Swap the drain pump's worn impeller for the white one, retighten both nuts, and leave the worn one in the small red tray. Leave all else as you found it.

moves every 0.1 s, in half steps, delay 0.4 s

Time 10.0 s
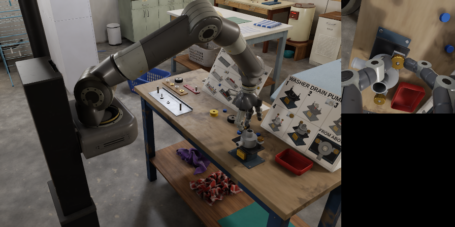C531 R576676525500600500560500580017t500478674i530601674m500519676r470601674e519548470

R497494506500542502500t500499500m500501500
R496494514500564502500t500497500m500502500
R495496523500572500500
R498496528500570498500
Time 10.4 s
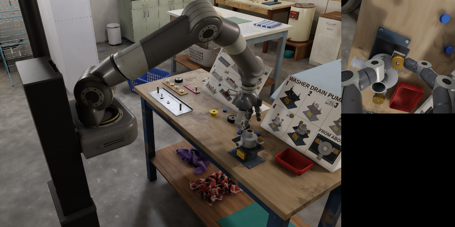C531 R576676525500600500563499578018t500478674i530599675m500519677r470599675e519548470

R515498522500542500500i500503499m500502500r500503499
R533500513500514500500t500499500i500513492m500503500r500513492
R527502492t500498501i500516490m500504501r500516490
R512500475i500515490r500515490
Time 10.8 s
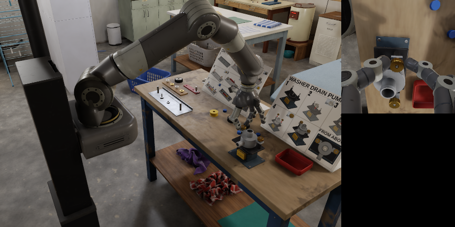C531 R575675529500600500592500540023t500475675i530600674m500521677r470600674e517546476

R507500465i500510492r500510492
R512502457i500505496
R522504457t500504499e506504475
R519506464t500508499e505504477
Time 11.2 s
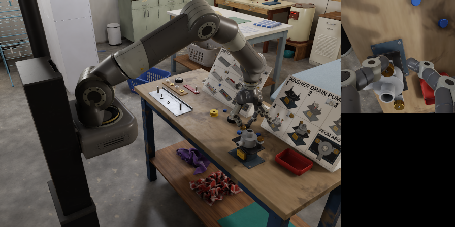C531 R579675531500600501596500528030t500471676i530613666m500524678r470613666e519548477

R477504475t500511498e491478481
R436500481t500511498e476456483
R444496498t500504499i500501499r500502499
R480498515t500499500i500502498r500503498
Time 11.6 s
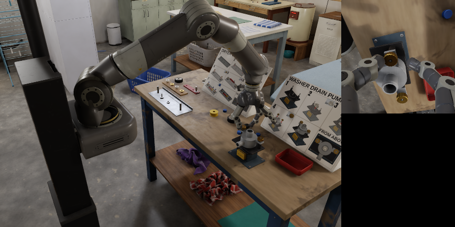C531 R581675523499600500596500528037t500465677i530620661m500525678r470620661e519548473

R494504529
R489502537t500497500m500492498
R479500535i500501499m500490497
R484500530500498502500m500487497
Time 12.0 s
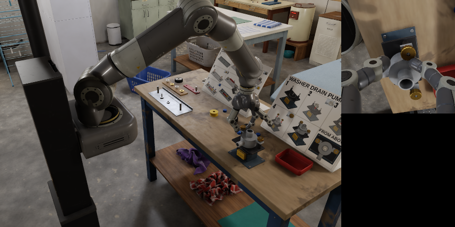C531 R573675520501600500596499528034t500475675i530621660m500532679r470622659e516542471

R527500524m500486497
R568500520m500490497
R556502502i500501499m500500501r500501499
R521502481m500504501
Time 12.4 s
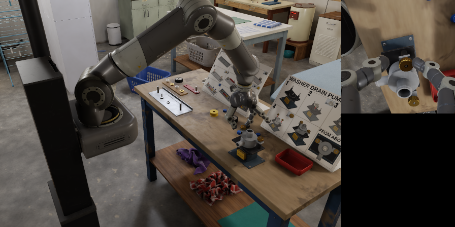C531 R571675528501600500596499528036t500472675i530622659m500532679r470623659e516542475

R507498465t500502500i500501499m500505502r500501499
R512502459t500503500
R521506463t500505500
R519506468t500508499m500501500
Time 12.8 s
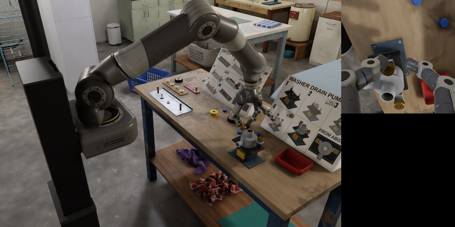C531 R579675531499600500596501528029t500469676i530623658m500522677r470623658e519548477

R477504475t500511499e489480476
R434502483t500510498e475458478
R444496498t500504499
R480496515t500499500i500501500r500501500
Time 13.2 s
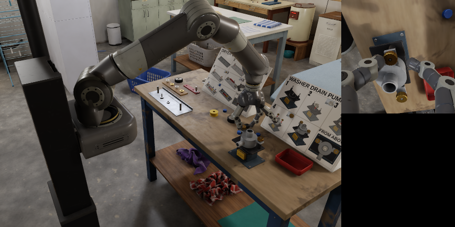C531 R581675523499600500596501528037t500465677i530624657m500525678r470624658e519548473

R494502529t500497500
R489500535m500492498
R479500535m500490497
R483500534m500487497r500501499
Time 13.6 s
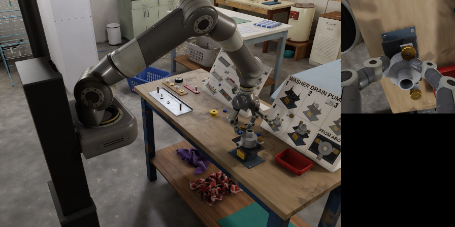C531 R573675520501600500596499528034t500475675i530624657m500532680r470624657e516542471

R526502528m500486497
R568500520m500489498
R557502500m500500501r500502498
R521500481m500504501
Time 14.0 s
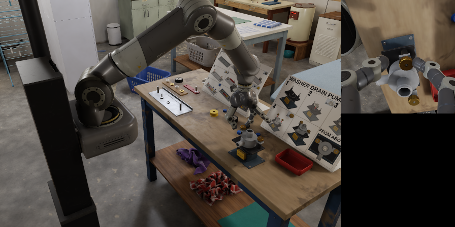C531 R571675528500600500596500528037t500472676i530625657m500533679r470623659e515542475

R507498467m500505501
R511502461t500504500r500503497
R522506461
R519506468t500508499m500501500
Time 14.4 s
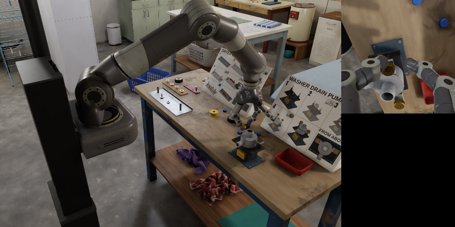C531 R579675531499600500596501529029t500469676i530625657m500522677r470623659e519548477

R477504475t500510498e489480476
R434502481t500510498e475458476
R444498498t500504499
R479496517t500499500
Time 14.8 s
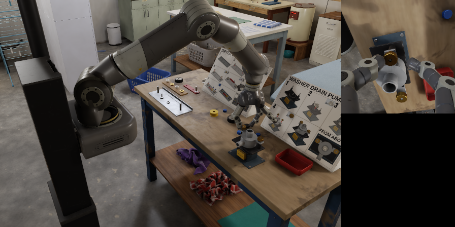C531 R581674523499600500596501528037t500465677i530625657m500525678r470622659e519548473

R494502531m500495499
R489500537m500492498
R479498535t500498500m500490498
R483500532m500487497
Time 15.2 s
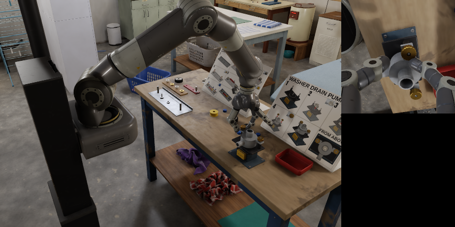C531 R573674520501600500596499528034t500475675i530625657m500532679r470622659e516542471

R527502526m500486497
R568502520m500490498
R557502500m500500501
R519500480m500504501
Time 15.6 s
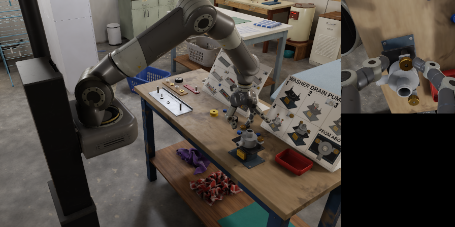C531 R571674528500600500596500529037t500472676i530625657m500532679r470622659e515542475

R507498467t500503500m500505501
R513502461
R521504463t500506499
R519504468t500509499
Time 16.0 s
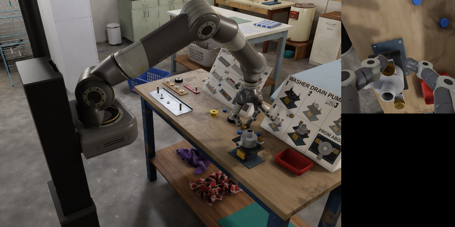C531 R579675531499600500596501529030t500469676i530625657m500522677r470622659e519548477

R477502475t500511498e489478476
R434500481t500510498e475456476
R444498498t500504499
R479498517t500499500
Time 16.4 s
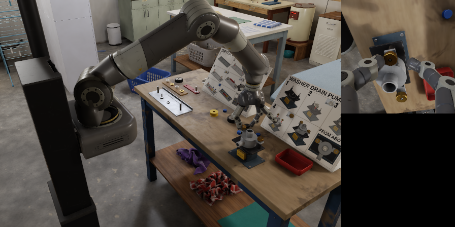C531 R581674523499600500596501528037t500465677i530625657m500526678r470622659e519547473

R494502531t500497501m500495499
R489502537m500493499
R479500535m500490498
R479500531t500499500m500487497
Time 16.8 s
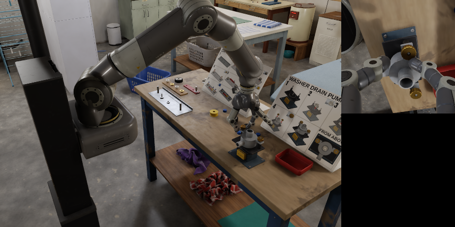C531 R573674520501600500596499528033t500475675i530625657m500532679r470622659e515542471

R507502519m500486497
R533502513m500490497
R527500506m500499500
R510500503m500504501
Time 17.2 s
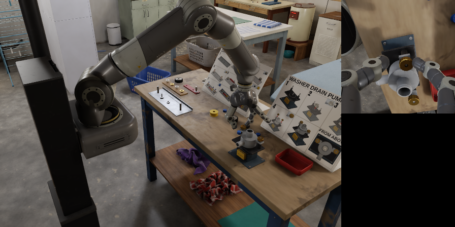C531 R571674528500600500596500528037t500473676i530625657m500533680r470622659e515542475

hold
Rm500504501
R504500501
R522500505
